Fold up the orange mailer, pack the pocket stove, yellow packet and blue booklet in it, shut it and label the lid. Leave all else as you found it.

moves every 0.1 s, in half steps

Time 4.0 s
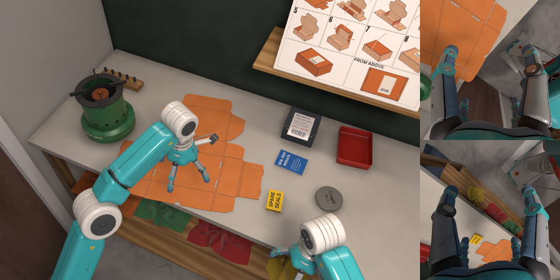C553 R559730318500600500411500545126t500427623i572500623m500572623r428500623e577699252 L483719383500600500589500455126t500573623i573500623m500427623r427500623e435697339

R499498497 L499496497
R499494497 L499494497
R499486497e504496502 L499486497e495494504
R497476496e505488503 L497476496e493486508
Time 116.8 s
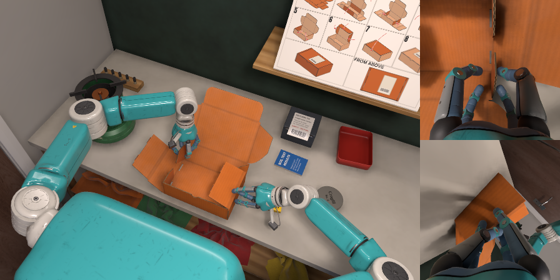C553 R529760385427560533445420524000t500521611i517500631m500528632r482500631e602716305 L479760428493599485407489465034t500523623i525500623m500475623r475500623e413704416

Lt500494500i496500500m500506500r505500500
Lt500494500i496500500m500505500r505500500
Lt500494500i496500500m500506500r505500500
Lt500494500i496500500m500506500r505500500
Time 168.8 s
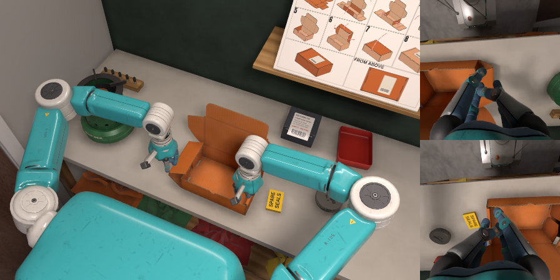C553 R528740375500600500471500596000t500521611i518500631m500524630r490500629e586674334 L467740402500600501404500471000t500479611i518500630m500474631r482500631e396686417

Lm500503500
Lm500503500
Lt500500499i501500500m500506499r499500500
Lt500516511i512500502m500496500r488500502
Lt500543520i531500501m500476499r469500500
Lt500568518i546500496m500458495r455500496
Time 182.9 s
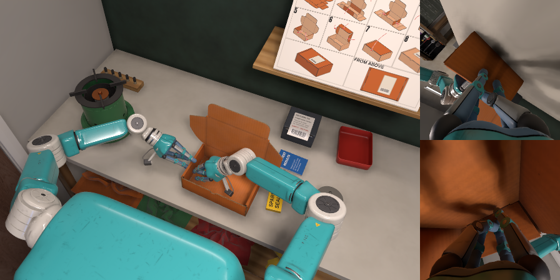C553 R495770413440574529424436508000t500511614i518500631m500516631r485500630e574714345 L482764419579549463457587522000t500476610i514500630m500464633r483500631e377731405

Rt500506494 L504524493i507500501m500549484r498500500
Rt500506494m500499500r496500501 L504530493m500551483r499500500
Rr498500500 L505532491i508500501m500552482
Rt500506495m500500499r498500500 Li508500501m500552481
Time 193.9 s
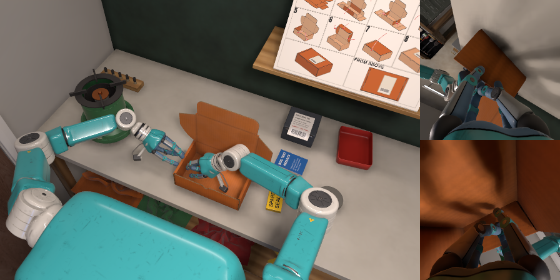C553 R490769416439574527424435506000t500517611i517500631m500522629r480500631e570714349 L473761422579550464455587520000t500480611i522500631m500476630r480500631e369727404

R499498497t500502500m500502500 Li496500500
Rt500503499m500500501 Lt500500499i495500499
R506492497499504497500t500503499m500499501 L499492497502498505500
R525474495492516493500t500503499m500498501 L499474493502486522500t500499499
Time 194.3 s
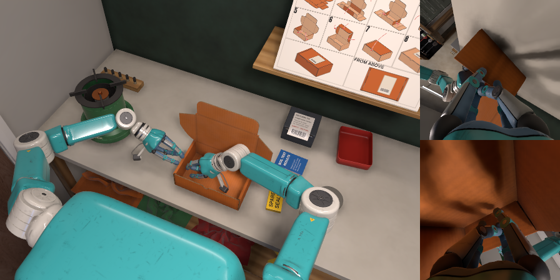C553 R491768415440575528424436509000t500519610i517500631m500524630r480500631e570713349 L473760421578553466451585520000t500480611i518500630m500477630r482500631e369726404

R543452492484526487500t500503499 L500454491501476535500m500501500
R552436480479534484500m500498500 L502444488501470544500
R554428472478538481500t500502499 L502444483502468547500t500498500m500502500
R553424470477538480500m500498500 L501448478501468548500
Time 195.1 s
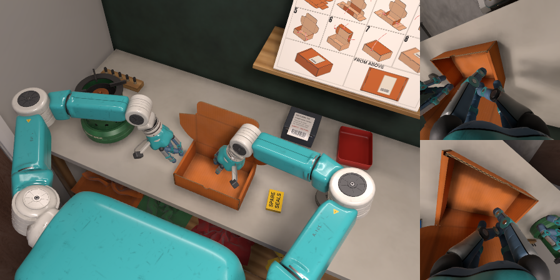C553 R514743401477595521433469567000t500521611i517500631m500525631r480500631e579681343 L470743412533594496406532487000t500479611i518500630m500476630r482500631e379692414

R547478423476540482500 L485480448501468548500
R547486418476538482500 L485482448501468548500
R545490417476538482500 L486482454501470544500
R544490419477538480500 L492488473500482525500t500499499
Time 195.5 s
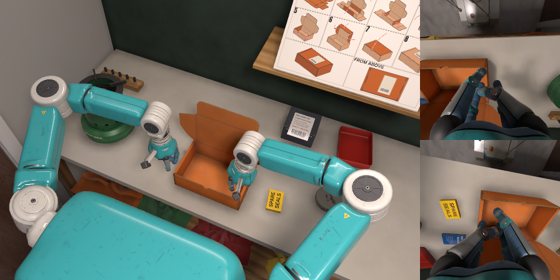C553 R525741383494600508454490588000t500521611i517500631m500525631r480500631e583672337 L467740402501600501406501466000t500479611i518500630m500476630r482500631e394683416

R539490428479534484500 Lm500503500
R521494457487520491500 L497498496t500498499
L499498497
L501498498500500500500m500503500
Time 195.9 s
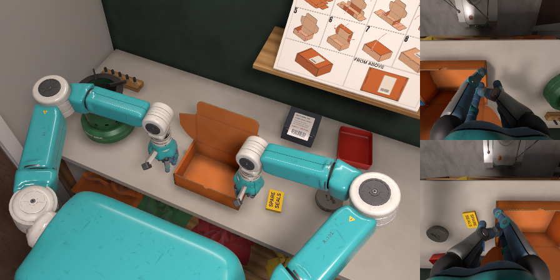C553 R529740375500600500465500594000t500521611i517500631m500525631r480500631e585669333 L467740402500600500406500465000t500479611i518500630m500475631r482500631e396682417

hold
Lt500499499m500503500
hold
Rt500502499 Lm500503499
Lt500499499
hold
Rt500501499
Rm500497500
Lt500498498m500505499
Rm500497500 Lt500504503i504500501m500501500r496500500
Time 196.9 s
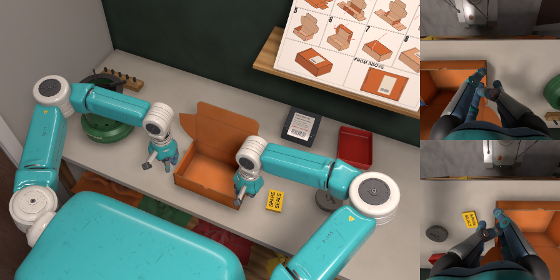C553 R529740375500600500465500594000t500521611i517500631m500526631r480500631e585669333 L467740402500600500406500465000t500479611i518500630m500475631r482500631e396682417

Rt500501499m500498500 Lt500526516i519500502m500486501r482500501
Lt500554521i538500499m500466498r462500498
Lt500576512i547500493m500455493r452500493
Rm500498499 Lt500568498i539500491m500462491r460500491
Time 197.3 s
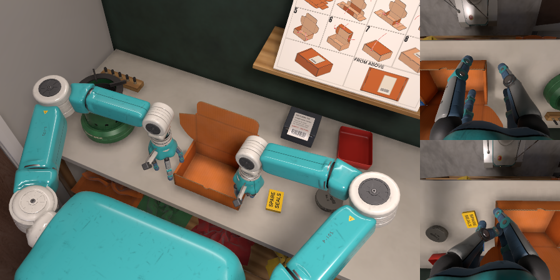C553 R529740375500600500465500593000t500521611i517500631m500527632r480500631e585669333 L467740402500600500406500465087t500542632i555500629m500442629r444500629e396682417

Lm500477493
Rm500497499 Lt500521493m500490496
Rm500497500
Rt500502498m500494499r502500499 Lt500503498
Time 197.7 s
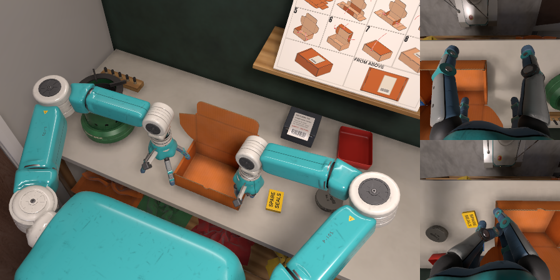C553 R529740375500600500465500594000t500521611i517500631m500526631r480500631e585669333 L467740402500600500406500465126t500573624i572500623m500427623r428500623e396682416

Rt500497503i504500501m500498500r498500500 Lt500500499m500501500
Rt500474516i519500502m500513501r482500501 Lm500501500
Rt500446521i538500499m500533498r460500499
Rt500424512i545500494m500544493r453500495
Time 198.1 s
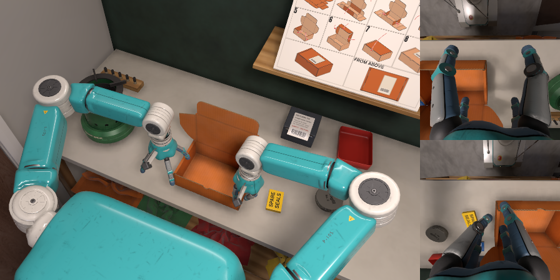C553 R529740375500600500465500594046t500485630i541500632m500544632r464500633e585669333 L467740402500600500406500465126t500573623i572500623m500428623r427500623e396682416

Rt500432498i539500491m500537491r458500492 Lm500499500
Ri525500492m500522492r470500491
Rt500479493r482500493
Rr489500494
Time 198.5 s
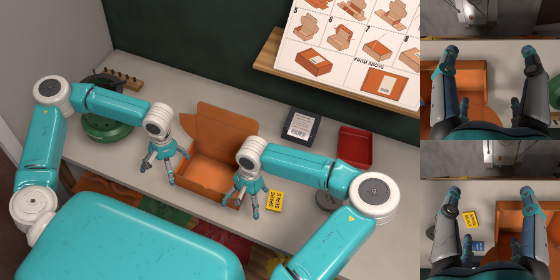C553 R529740375500600500465500594126t500429624i571500624m500572624r433500627e585669333 L467740402500600500406500465126t500573623i573500623m500427623r427500623e396682416

Rt500497498m500501499r493500496
B504500500
B513500500
B519500500
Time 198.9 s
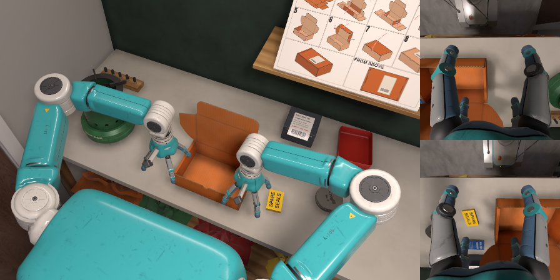C553 R530740378500600500465500593126t500427623i572500624m500572623r428500624e586669336 L468740404500600501406500465126t500573623i573500623m500427623r427500623e397682419

L502500505 B515500500
hold
hold
hold
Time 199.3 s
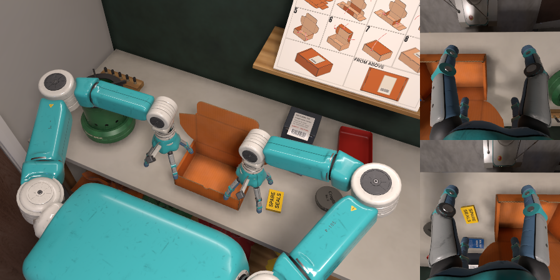C553 R531740380500600500465500593126t500427623i572500624m500572623r427500623e587669339 L469740407500600501406500465126t500573623i573500623m500427623r427500623e399682422

hold
hold
hold
hold
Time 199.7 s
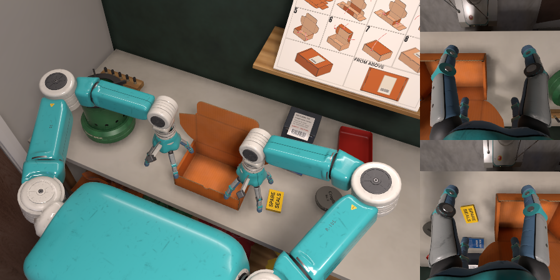C553 R531740381500600500465500594126t500427623i572500624m500572623r427500623e587669339 L469740407500600500406500465126t500573623i573500623m500427623r427500623e399682422

R542504498500502500500t500505500i495500500m500495500r505500500
R589512500500504500500
R606514501500504500500t500505500m500495500
R601512503500504500500t500504500i497500499m500495500r504500499
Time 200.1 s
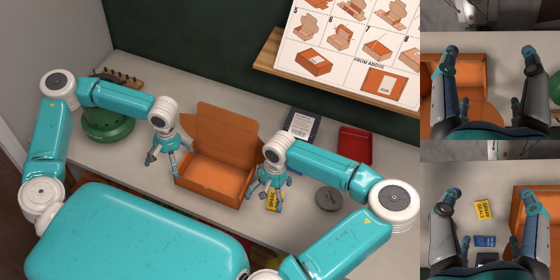C553 R550743381500600500467500594120t500433623i567500624m500567623r433500624e595672331 L469740407500600500406500465126t500573623i573500623m500427623r427500623e399682422

R596512507500504500500t500503500i497500499
R597514510500506500500t500503500i496500500r503500500e526512457
R600514513500506500500t500501501i496500501m500496501r504500501e518508467
R597512514500504500500t500509502i486500503m500485502r515500503
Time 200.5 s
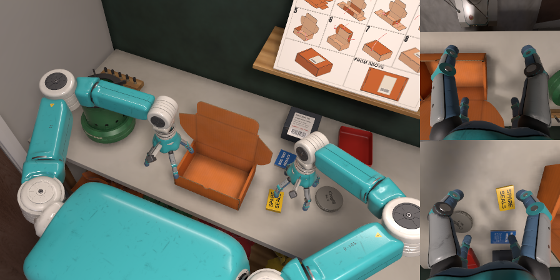C553 R571746384500600500471500596112t500436624i562500624m500562624r437500624e600675321 L469740407500600500406500465126t500573623i573500623m500427623r427500623e399682422

R594512515500504500500t500501501i497500501m500497501r504500501
R593516517500504500500t500507501i489500501m500490501r511500501
R589522516500504500500t500496498i507500498m500508498r493500498
R581528514501504498500i507500498
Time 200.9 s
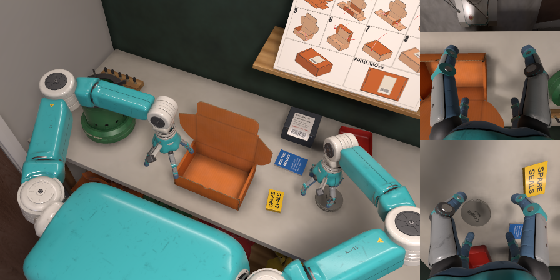C553 R592751387500600500473500596103t500440624i557500625m500557624r443500625e603679318 L469740407500600500406500465126t500573623i573500623m500427623r427500623e399682422

R574536511501504498500
R564540508500504500500
R539526503
hold
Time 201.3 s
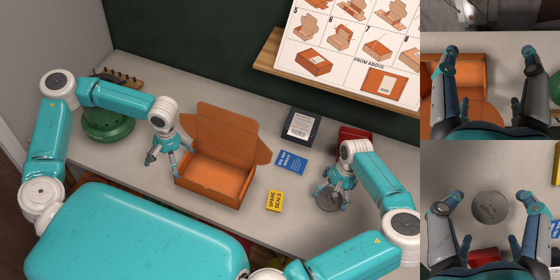C553 R604758389500600499475501597112t500437623i563500623m500563623r438500623e603684320 L469740408500600500406500465126t500573623i573500623m500427623r427500623e399682422

hold
hold
R501524503503500499500e498506508
R503550506
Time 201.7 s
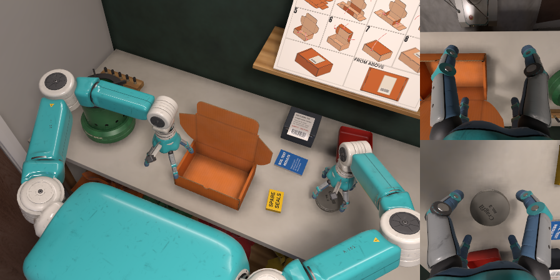C553 R603762389500600501475500597112t500437623i563500623m500563623r437500623e603685320 L469740407500600500406500465126t500573623i573500623m500427623r427500623e399682422

R502550505
R499540502
R498536499
R499532497
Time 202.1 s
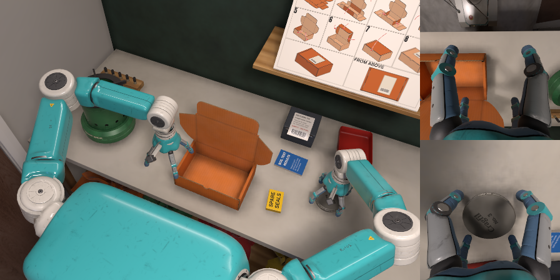C553 R604771390500600500475500597112t500437623i563500623m500563623r437500623e602690323 L469740407500600500406500465126t500573623i573500623m500427623r427500623e399682422

R499518497
hold
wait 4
R500496500
hold
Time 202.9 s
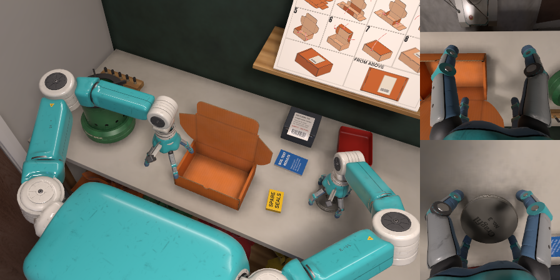C553 R604773390500600501475500597112t500437623i563500623m500563623r437500623e602692323 L469740407500600500406500465126t500573623i573500623m500427623r427500623e399682422

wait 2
Rt500508500i495500500m500495500r505500500
hold
Rt500506500m500494500r505500500
Ri495500500m500494500r505500500
Ri495500500m500494500r505500500
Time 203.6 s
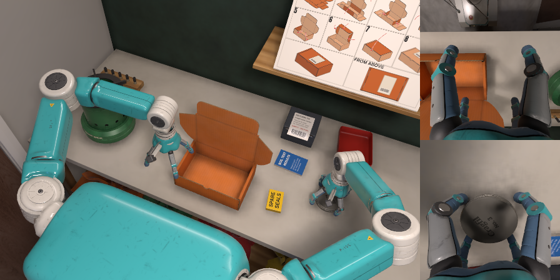C553 R604773390500600501475500597099t500444623i558500623m500557623r443500623e602692323 L469740407500600500406500465126t500573623i573500623m500427623r427500623e399682422

Ri495500500m500494500r505500500
Rt500502500i495500500m500494500r505500500
Rt500503500i495500500m500494500r505500500
Rt500504500i495500500m500494500r505500500
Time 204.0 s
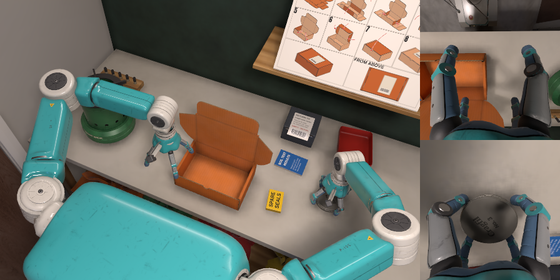C553 R604773390500600501475500597090t500446623i552500623m500550623r449500623e602692323 L469740407500600500406500465126t500573623i573500623m500427623r427500623e399682422

Rt500504500i495500500m500494500r505500500
Rt500504500i499500500m500495500r501500500
Ri494500500m500494500r506500500
Rt500510500i484500499m500484499r517500499
Rt500517499i474500496m500475495r526500496
R501490498t500518499i473500496m500474495r526500496
R501476498i474500496
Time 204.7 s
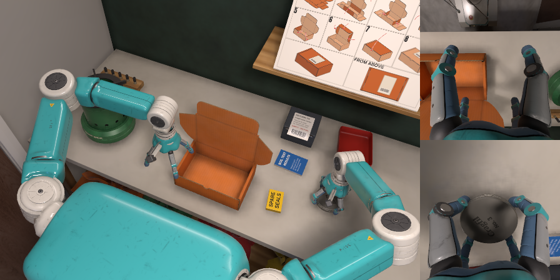C553 R604773390500600500475500597083t500449623i549500623m500545623r452500623e602691323 L469740408500600500406500465126t500573623i573500623m500427623r427500623e399682422

R493450496 L497498501t500495500i495500500m500505500r505500500
R481420492e502452483 L494498503
R466406488500498500500 L491496504t500495500r505500500
R449412481500496500500 L490496506t500497500i496500500m500504500r504500500
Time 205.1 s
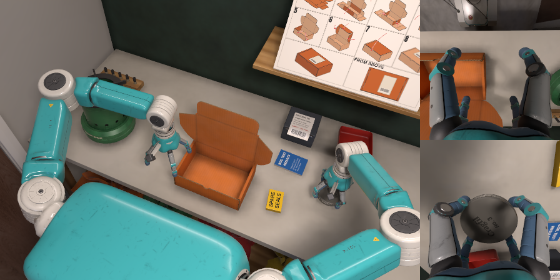C553 R600758389500600501475499597083t500449623i549500623m500546623r452500623e603683320 L468740408500600500406500465122t500567623i567500624m500432624r432500623e398682422

R434434475500496500500 L490496506t500497500i496500500m500504500r505500500
R419462469500496500500 L490498506t500497500i496500500m500504500r504500500
R408484468 L491498504t500497500i496500500m500503500r504500500
R404492468500498500500 L493498505t500497500i496500500m500503500r504500500
